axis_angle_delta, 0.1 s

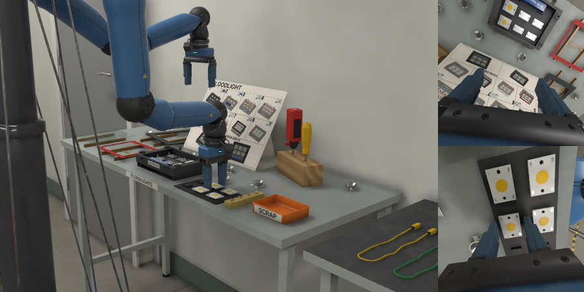R 408 -243 21, 0 0 -100, -96 27 0, 46. L 624 -22 292, 0 0 -100, 0 100 0, 94. Base. Camera -870 -1159 557, 79 56 -26, 58 -82 0

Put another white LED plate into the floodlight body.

right position: 0.0 0.0 0.0; gripper: 2.4
left position: 0.0 0.0 0.0
base: 0.0 0.0 0.0
